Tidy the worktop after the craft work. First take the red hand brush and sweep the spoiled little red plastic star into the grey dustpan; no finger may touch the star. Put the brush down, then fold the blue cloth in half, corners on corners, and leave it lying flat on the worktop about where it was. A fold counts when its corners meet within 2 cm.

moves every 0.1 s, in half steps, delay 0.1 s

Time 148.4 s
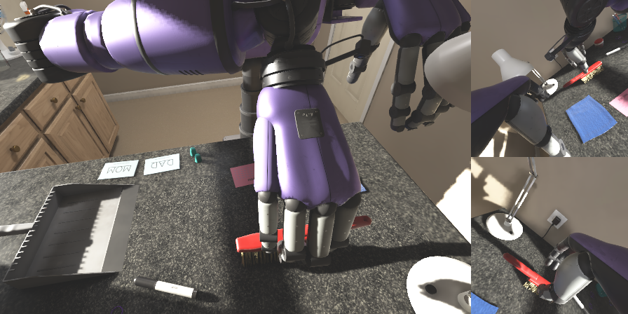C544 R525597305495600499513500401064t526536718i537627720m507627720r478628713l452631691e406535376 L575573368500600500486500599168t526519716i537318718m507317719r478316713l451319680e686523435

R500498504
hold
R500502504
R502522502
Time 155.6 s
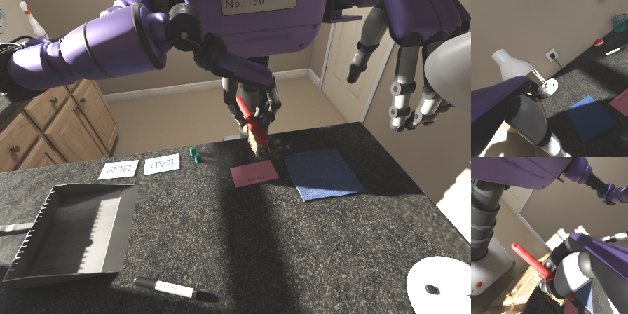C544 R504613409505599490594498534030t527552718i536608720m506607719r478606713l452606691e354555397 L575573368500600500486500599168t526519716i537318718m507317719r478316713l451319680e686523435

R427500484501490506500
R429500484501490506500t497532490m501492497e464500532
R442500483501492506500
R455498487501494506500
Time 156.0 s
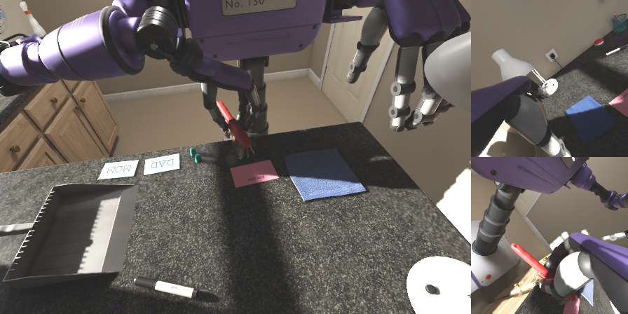C544 R489613405507599491591498541030t527552718i536608720m507607719r478606713l452606691e340557409 L575573368500600500486500599168t526519716i537318718m507317719r478316713l451319680e686523435

R475500493
hold
R500500502
hold
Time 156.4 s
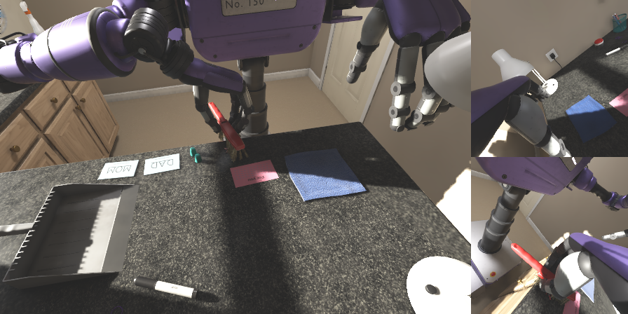C544 R484613404506599491590499543030t527552718i536608720m507607719r478606713l452606691e336557413 L575573368500600500486500599168t526519716i537318718m507317719r478316713l451319680e686523435

R502498502
R509488507
R517476510500496500500
R521472506498482500500
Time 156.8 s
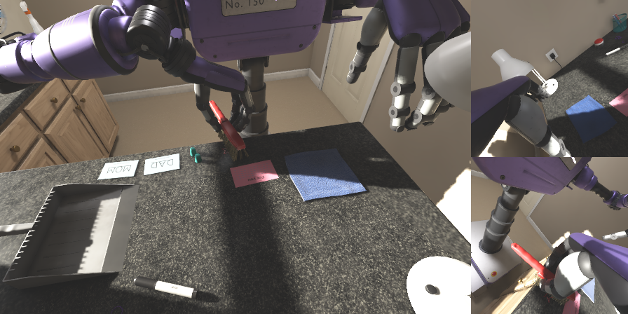C544 R485612404504600492590500543030t527552718i536608720m507607719r478606713l452606691e338556411 L575573368500600500486500599168t526519716i537318718m507317719r478316713l451319680e686523435

R522476501496470500500t496532489
R521482494496460498500
R519488490496454498500e560512451
R514496487496456498500
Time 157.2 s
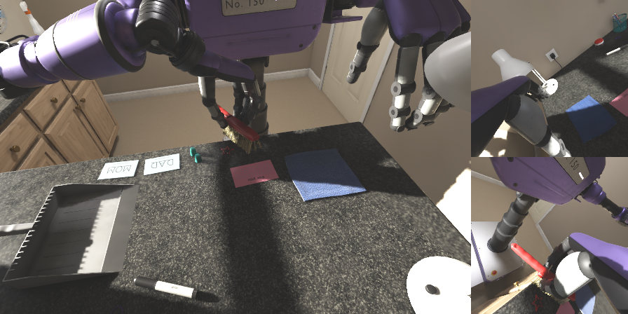C544 R490607404509599491577499564030t526552718i536607719m507607719r478606713l452606691e345556404 L576573368500600500486500599168t526519716i537318718m507317719r478316713l451319680e686523435

R508506485496460500500
R503510488496468500500
R501508492498478502500
R500504496498490502500
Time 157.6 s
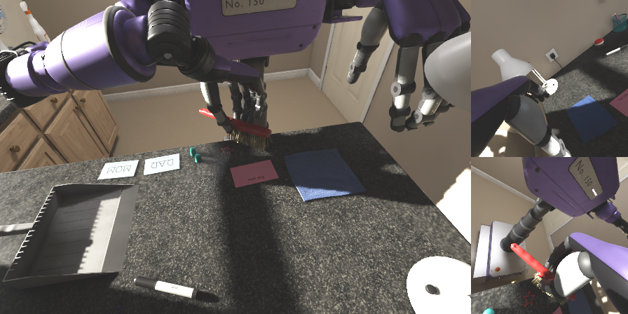C544 R492609400514599492556499583030t526551718i536607719m507607719r478607713l452606691e354559397 L575573368500600500486500599168t526519716i537318718m507317719r478316713l451319680e686523435

hold
hold
hold
R488502501498494500500
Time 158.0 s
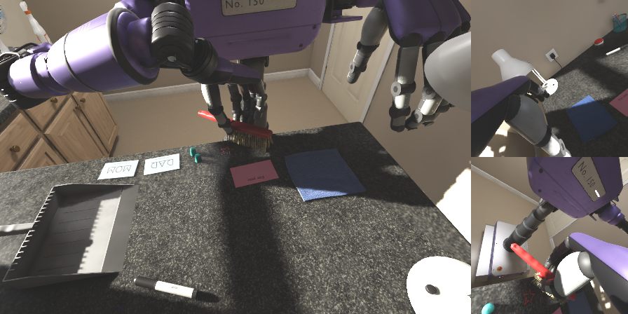C544 R492610400513599492554500584030t526551718i536607719m507607719r478607713l452606691e356560396 L575573368500600500486500599168t526519716i537318718m507317719r478316713l451319680e686523435

R476508497498488500500
R469512492500484500500
R467512488500484500500e502510500
R472506477
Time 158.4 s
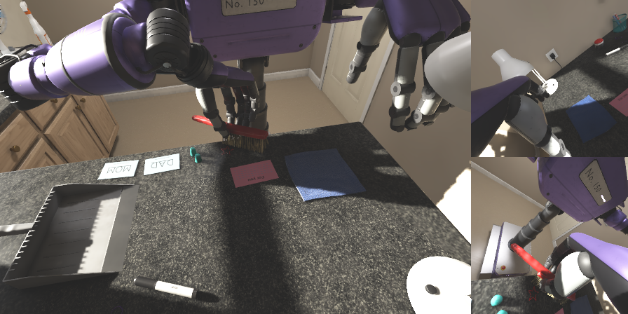C544 R487612399515599493545500589030t526551718i536607719m507607719r478607713l452606691e355561397 L575573368500600500486500599168t526519716i537318718m507317719r478316713l451319680e686523435

R476500465
R477502459
R477500457
R479500457
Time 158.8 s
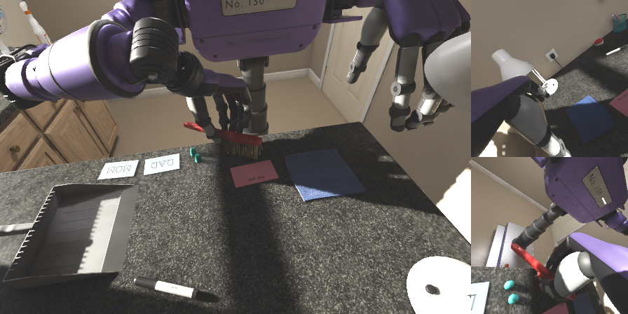C544 R482612391515599493543499590030t525552717i536607719m507607720r478607713l452606691e353562399 L575573368500600500486500599168t526519716i537318718m507317719r478316713l451319680e686523435

R479500459498500504500
R480498461e513496489
R482498468e511496491
R490498481
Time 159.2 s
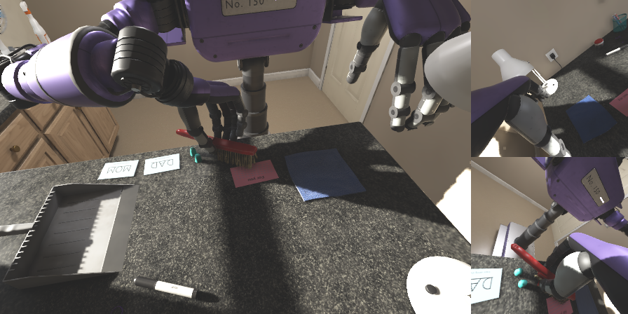C544 R477613382515599494543499590030t525551717i536607719m507607720r478607713l452606691e352561399 L575573368500600500486500599168t526519716i537318718m507317719r478316713l451319680e686523435

hold
hold
hold
R490498483
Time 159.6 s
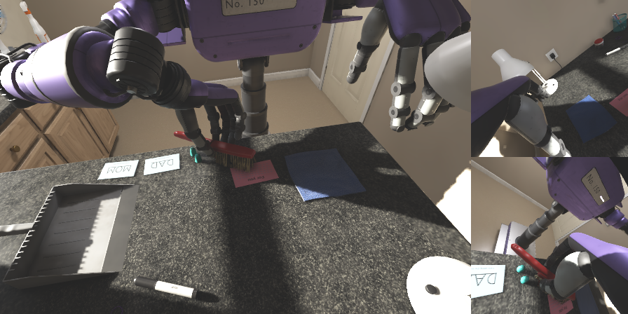C544 R476613380514599493543500590030t525551717i536607719m507607720r478607713l452606691e352561399 L576573368500600500486500599168t526519716i537318718m507317719r478316713l451319680e686523435

R480498463
R473498451
R472500448t498533490r501492497
R472500446e517502488
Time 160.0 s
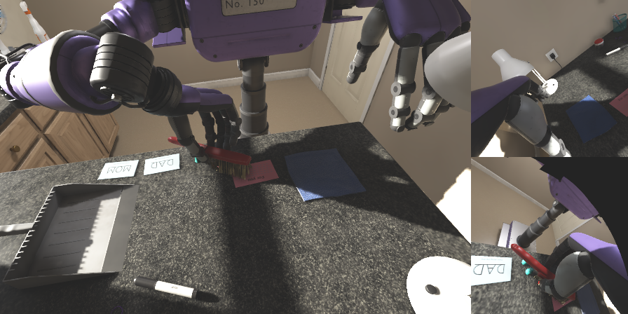C544 R472612372514599493543500590030t525551718i536607719m507607720r478607713l452606691e352561399 L575573368500600500486500599168t526519716i537318718m507317719r478316713l451319680e686523435

R472500446e518494486
R472500448498506504500
R471500452498514504500
R471500458497524506500
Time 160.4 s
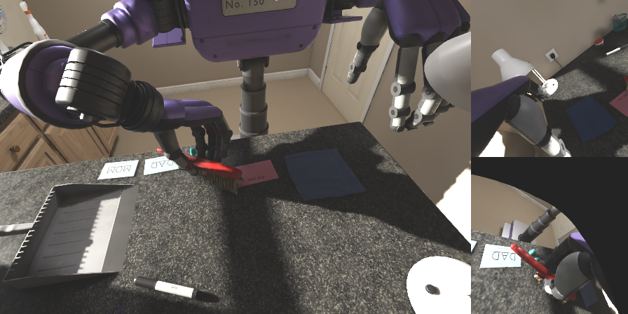C544 R466613361514599494546499589030t526551718i536607719m507607719r478607713l452606691e352560399 L576573368500600500486500599168t526519716i537318718m507317719r478316713l451319680e686523435

R468500464499532508500
R465500470499534506500
R463500472500536504500
R461500475498538502500e473500523
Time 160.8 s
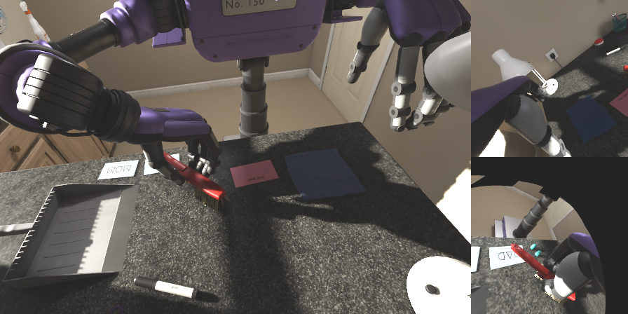C544 R459613353508599494565500576030t526551718i536607719m507607719r478607713l452606691e348559402 L576573368500600500486500599168t526519716i537318718m507317719r478316713l451319680e686523435

R458500479498538500500e469496527
R458500483498536498500
R457500485498536498500
R457500487498536498500
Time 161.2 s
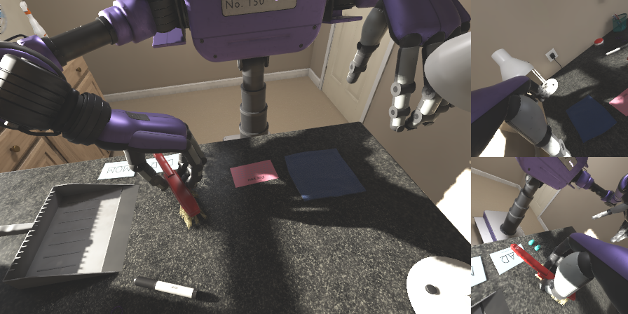C544 R451613348505600492583500555030t526551718i536607719m507607719r478606713l452606691e339558410 L576573368500600500486500599168t526519716i537318718m507317719r478316713l451319680e686523435

R457500491498536500500
R457500493498536500500
R455498491498536500500t499533489r501493497
R447500490498528498500e474496533
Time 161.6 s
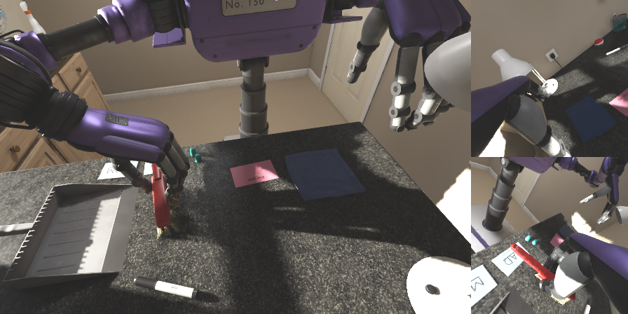C544 R442613345502600491595501530030t526551718i536607719m507607719r478606713l452606691e329557420 L576573368500600500486500599168t526519716i537318718m507317719r478316713l451319680e686523435

R439500491498518498500
R430498492498510498500
R428498492r500494498
R434496492
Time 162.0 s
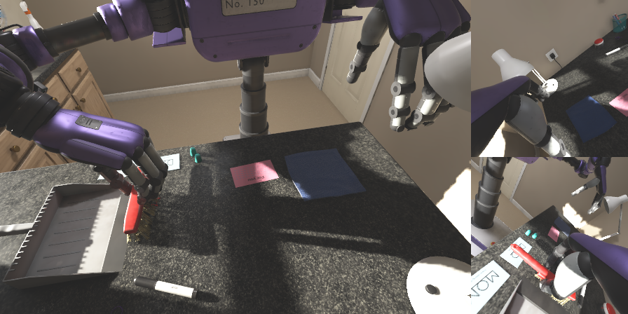C544 R428613342503599490598499518030t526551718i536607719m507607719r478606712l452606691e322555431 L575573368500600500486500599168t526519716i537318718m507317719r478316713l451319680e686523435

R442494493
R450492494502498504500
R451492492
R453494493e510496483
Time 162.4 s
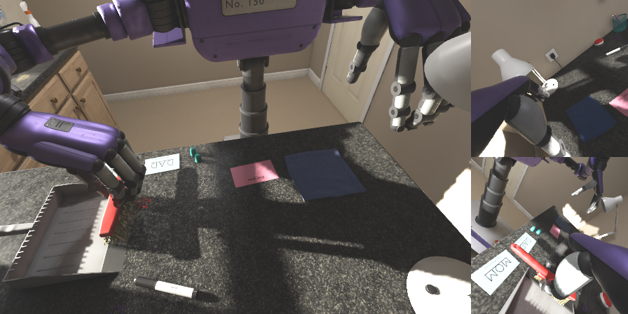C544 R417612340503599490598498519030t526551718i536607719m507607719r478606713l452606691e319555436 L575573368500600500486500599168t526519716i537318718m507317719r478316713l451319680e686523435

R452498495
R452500495
R454502495
R462494498
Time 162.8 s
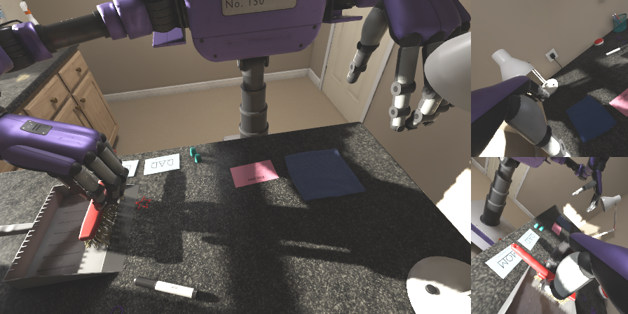C544 R406612339503600491598499519030t526551718i536607719m507607719r478606713l452606691e317554438 L575573368500600500486500599168t526519716i537318718m507317719r478316713l451319680e686523435

R474486499500502502500
R506466503500504502500
R538450506500506504500
R569446510500510504500
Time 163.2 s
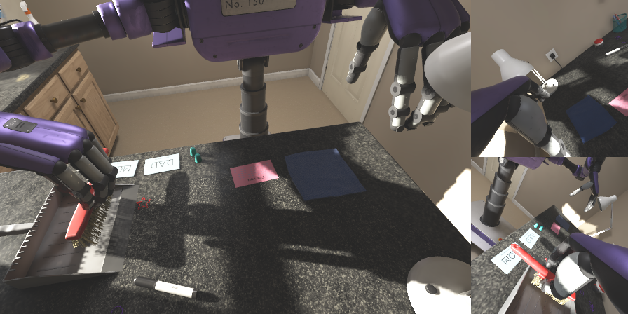C544 R404608338503600491599498516030t526551718i536607719m507607719r478606713l452606691e316553440 L575573368500600500486500599168t526519716i537318718m507317719r478316713l451319680e686523435

R583452512498514502500e525492457
R571464512498512500500e522494462
R551472510498510498500e520500468
R527484507e515504476
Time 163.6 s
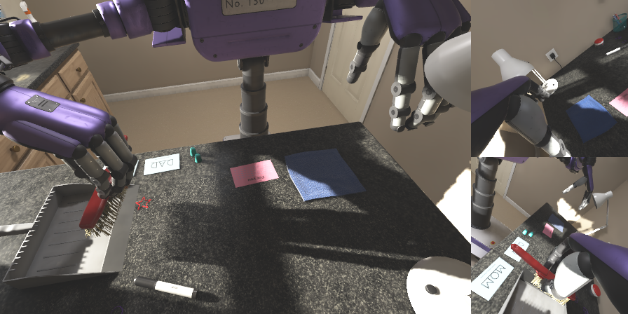C544 R418599340499600492600502507030t526551718i536607719m507607719r478607713l452606691e319551435 L576573368500600500486500599168t526519716i537318718m507317719r478316713l451319680e686522435

hold
hold
hold
R519502512498494498500
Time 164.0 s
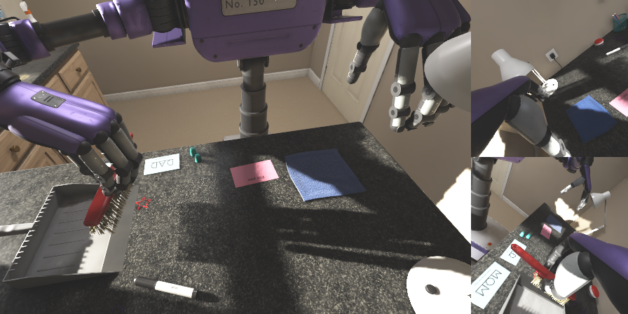C544 R421598340500600491600501506030t526551718i536607719m507607719r478606713l452606691e319550434 L575573368500600500486500599168t526519716i537318718m507317719r478316713l451319680e686523435

R544508521498488498500
R567516530498484500500
R578518535500482502500
R580522537500482502500e541512440
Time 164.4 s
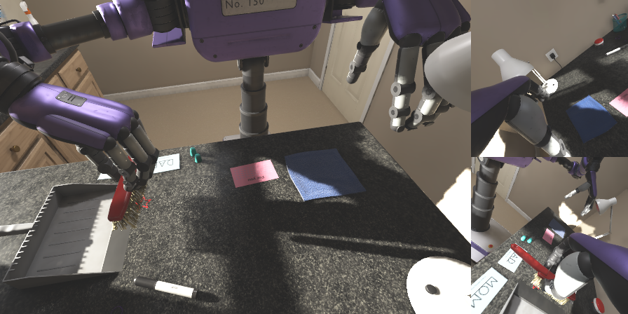C544 R431601345502600491599500515030t526551718i536607719m507607719r478606713l452606691e321552432 L575573368500600500486500599168t526519716i537318718m507317719r478316713l451319680e686523435

R569526532500484500500
R546534523500488498500
R521544512500494496500
R488540503
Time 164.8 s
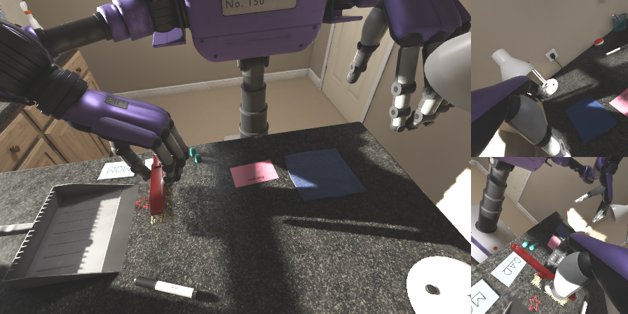C544 R444608350500600491597502525030t526551718i536607719m507607719r478607713l452606691e326554424 L576573368500600500486500599168t526519716i537318718m507317719r478316713l451319680e685523435

R462524494
R443506489
R433504488e493504511
R427502486e495502507
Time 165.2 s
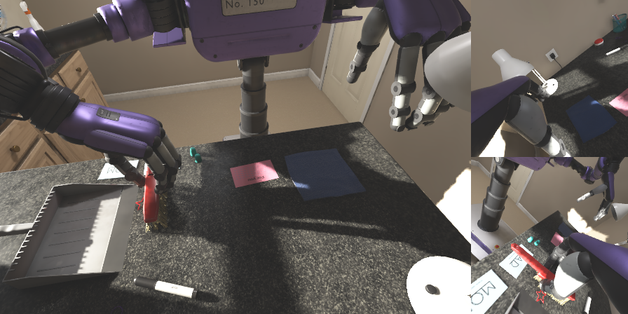C544 R436613349503600491597500525030t526552718i536607719m507607719r478607713l452606691e324556428 L576572368500600500486500599168t526519716i537318718m507317719r478316713l451319680e686523435

R425502483e498500504
R427500486500502502500
R433496486500506504500
R441492489500508504500
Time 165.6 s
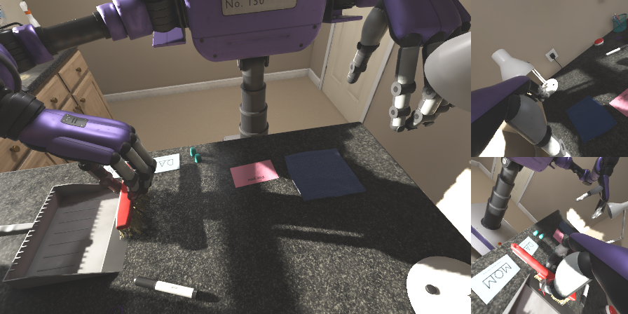C544 R421613345504599491597498525030t526551718i536607719m507607719r478607713l452606691e319555435 L575573368500600500486500599168t526519716i537318718m507317719r478316713l451319680e686523435

R447490490500510504500
R451494490502508504500
R451498490
R453502491500502504500
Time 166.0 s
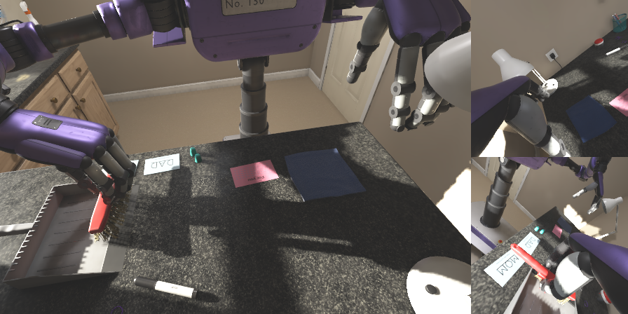C544 R410611342503600491598499519030t526551718i536607719m507607719r478607713l452606691e316554439 L575573368500600500486500599168t526519716i537318718m507317719r478316713l451319680e686523435

R457500493
R466490494
R482478498500502502500
R515464506500506502500e516490470
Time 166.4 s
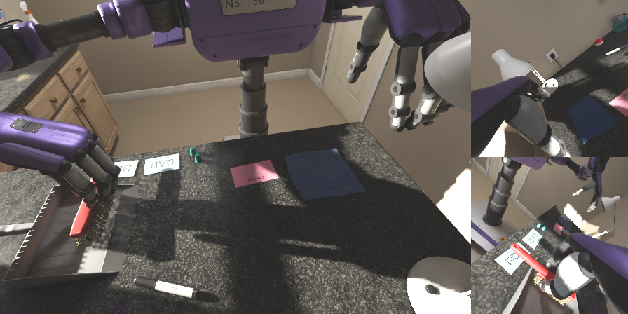C544 R401611340503600491598499518030t526551718i536607719m507607719r478607713l452606691e315554441 L575573368500600500486500599168t526519716i537318718m507317719r478316713l451319680e686523435

R547452515500508502500
R574448523498512504500t500533490m501493498r501493497
R584454524498516502500
R572464522498514500500
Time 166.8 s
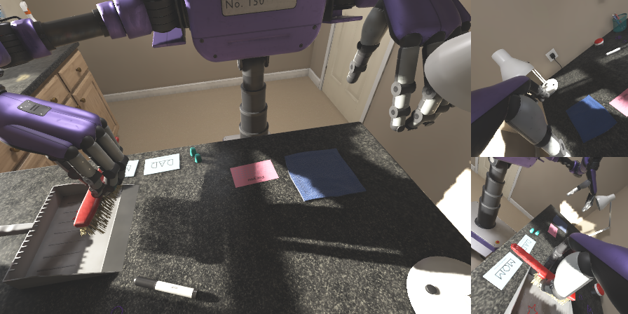C544 R412602343500600492599501510030t526551718i536607719m507608720r478606712l452606691e316551440 L576573368500600500486500599168t526519716i537318718m507317719r478316713l451319680e685523435

R551474516498508496500
R525486511
hold
R500498502498500496500
